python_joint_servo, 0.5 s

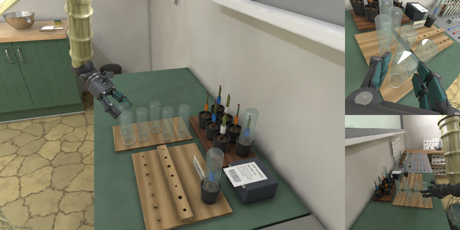R joints 119 -9 29 104 -74 -76 -11, 660 -91 124, 12 -77 -62, -99 -14 -1, 57. Torso joints 719. Base. Camera 133 -760 644, 66 51 -55, 62 -79 1
arm.servo_j([2.080, -0.152, 0.502, 1.820, -1.296, -1.324, -0.199])
arm.gripper.move(0.057)
torso.move(0.719)
base.move(0.000, 0.000, 0.000)

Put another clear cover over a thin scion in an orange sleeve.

arm.servo_j([2.075, -0.151, 0.503, 1.820, -1.300, -1.323, -0.195])
arm.gripper.move(0.044)
torso.move(0.720)
